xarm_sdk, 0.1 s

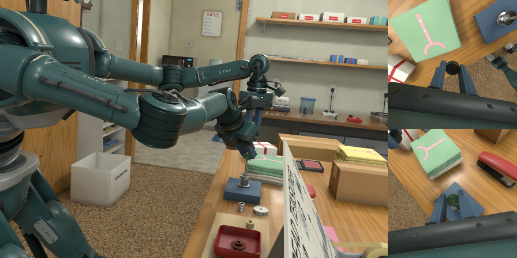R 574 124 128, 47 49 -73, 72 -70 0, 23. L 606 291 169, 0 0 -100, -83 -56 0, 26. Base. Camera 409 -873 380, 1 98 -19, 100 1 9
right.set_servo_cartesian([573.7, 124.0, 127.8, -179.7, -43.0, 45.7])
right.set_gripper_position(178)
left.set_servo_cartesian([606.3, 290.9, 168.7, -179.9, 0.1, -55.7])
left.set_gripper_position(197)
base.move(0.0, 0.0, 0.0)

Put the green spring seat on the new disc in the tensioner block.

right.set_servo_cartesian([574.9, 125.6, 124.3, -179.3, -39.0, 45.5])
right.set_gripper_position(1)
left.set_servo_cartesian([606.2, 291.0, 168.7, -179.9, 0.1, -55.7])
left.set_gripper_position(93)
base.move(0.1, -0.1, 0.0)
